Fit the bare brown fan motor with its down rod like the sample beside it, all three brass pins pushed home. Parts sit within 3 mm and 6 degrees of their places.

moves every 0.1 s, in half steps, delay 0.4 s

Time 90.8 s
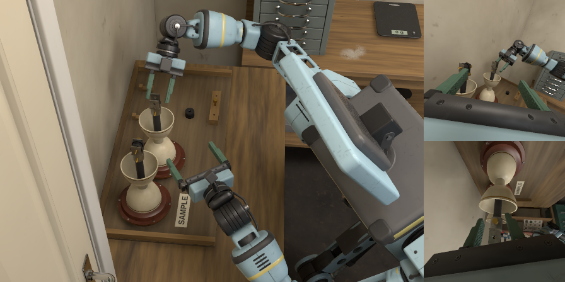C549 R460815566478569431596526495047e547797610 L484800501452497588588500548110e560840407

R543580554554466563500
R546584556561462562500
R548586557567460556500
R548586557572460552500e603546489
R547584559576460545500
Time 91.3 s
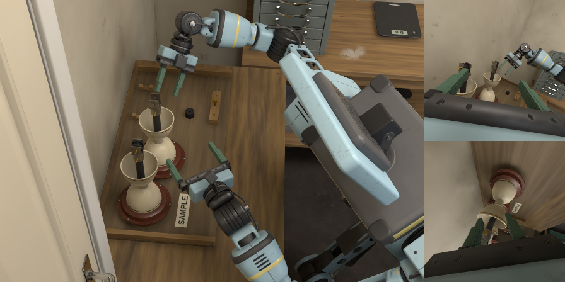C549 R467823579466574442584551516047e559806613 L484800501452497588588500548110e560840407

R549582560578460537500
R548578557579462531500
R545572551575466526500
R534554538557476516500
R521534523537486507500
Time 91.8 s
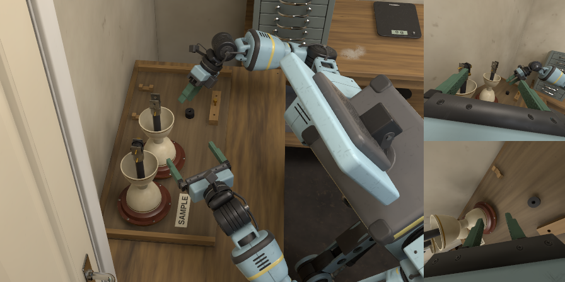C549 R480846594441577475537552577047e587821611 L485799501452497588588500548110e560840407

R507516511517494503500
hold
R499500502500500500500
hold
R500500500
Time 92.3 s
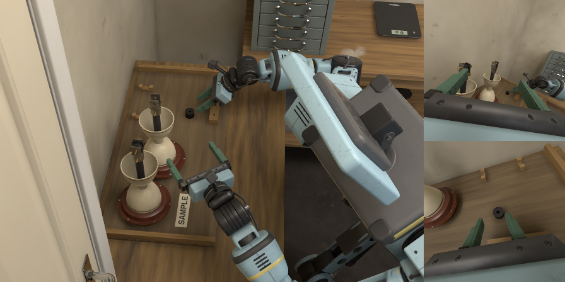C549 R489862606430571501507505600047e606826605 L485799501452497588588500548110e560840407

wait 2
R500502504
R496506507500502500500
R485516506
R473524503e473504508
R467532502
R467534502
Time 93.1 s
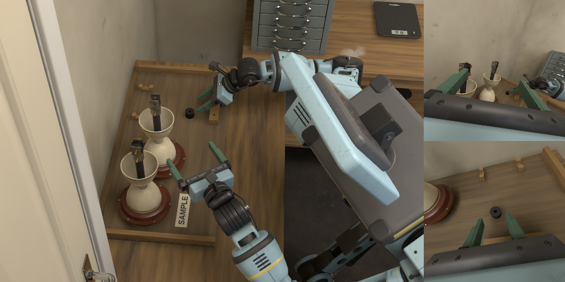C549 R490864607429571504505500600047e606826604 L484800501452497588588500548110e560840407

R474526501
R483516502
R492510502
hold
hold
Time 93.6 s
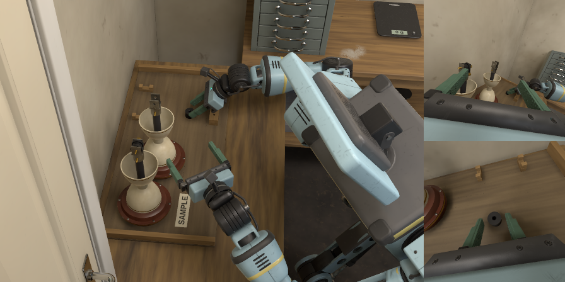C549 R482871608429571504506500600047e599828606 L484800501452497588588500548110e560840407

R501498498500500500481
hold
R500500500
hold
hold
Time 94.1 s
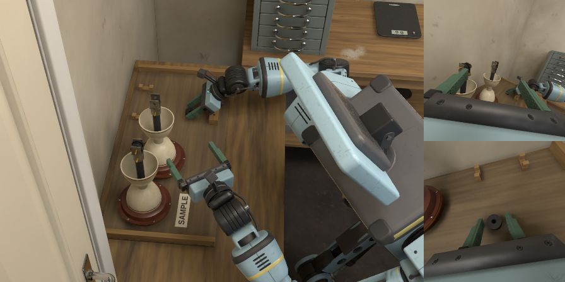C549 R481873608429571504506500600045e597829606 L484800501452497588588500548110e560840407

hold
R500488500
R499468497498500499500
R493434487487504495500
R489402475473512491500
R480372461458520485500
R476356450446524478500e427456528
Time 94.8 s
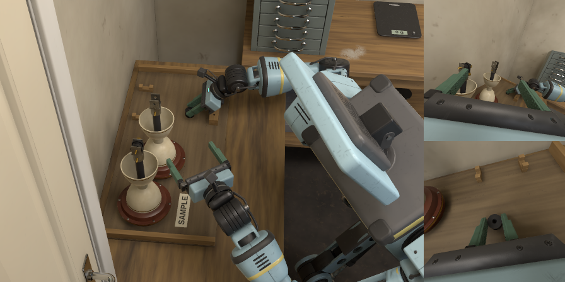C549 R481872608429571504506500600030e597829606 L484800501452497588588500548110e560840407

R473354441440528473500e407448526
R473364439439530470500e398444518
R473376439441532467500
R473388439444532461500
R473404441448534457500
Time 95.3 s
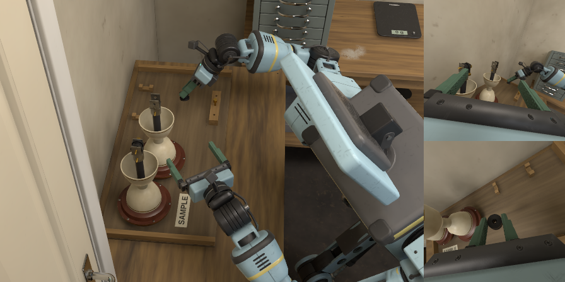C549 R476839599438578487524534591030e586821611 L484799501452497588588500548110e560840407

R473418441452534455500
R473432441453534453500
R475444442455534449500
R475458442461532448500
R475470442463530444500
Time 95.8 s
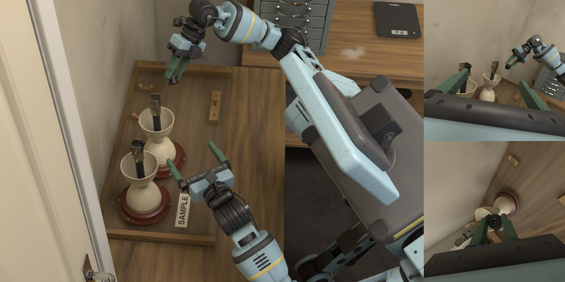C549 R469809582459582460564557551030e560805613 L484800501452497587588500548110e560840407

R476486445468530443500
R478496449473526446500
R485502462481520457500
R490504476488512473500
R494502490495506488500
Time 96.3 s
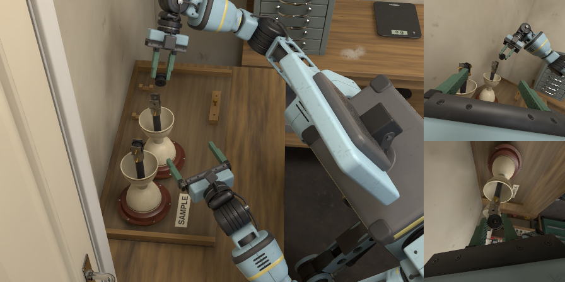C549 R462796566484576437596528509030e541791607 L484800501452497587588500548110e560840407

hold
hold
hold
hold
R503510499
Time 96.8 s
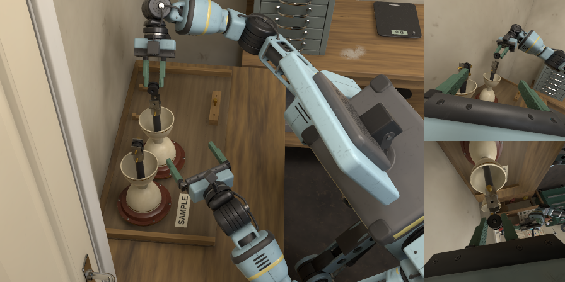C549 R459796559496571429600500494030e533785602 L484800501452497588588500548110e560840407

R505520496
R504524498
R502524501
R500522500
R500520500
R500522500
